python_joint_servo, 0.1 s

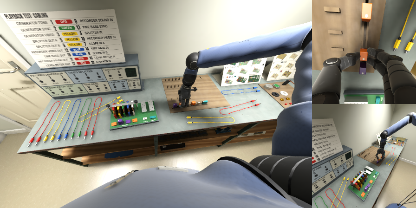R joints 104 48 -123 121 -67 -3 -21, 623 -282 53, 0 0 -100, -100 -2 0, 15, tips 0 -20 176, 15 17 177, -15 18 178. Torso joints 704. Base. Head -7 52. Camera 131 -16 713, 61 -7 -79, -12 -99 0
arm.servo_j([1.818, 0.843, -2.140, 2.112, -1.163, -0.055, -0.375])
arm.gripper.move(0.015)
arm.move_thumb(0.000, -0.020, 0.176)
arm.move_index(0.015, 0.017, 0.177)
arm.move_middle(-0.015, 0.018, 0.178)
torso.move(0.704)
base.move(0.000, 0.000, 0.000)
head.move(-0.122, 0.903)

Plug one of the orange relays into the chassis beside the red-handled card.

arm.gripper.move(0.000)
arm.move_thumb(0.000, 0.015, 0.155)
arm.move_index(0.015, -0.010, 0.164)
arm.move_middle(-0.015, -0.010, 0.164)
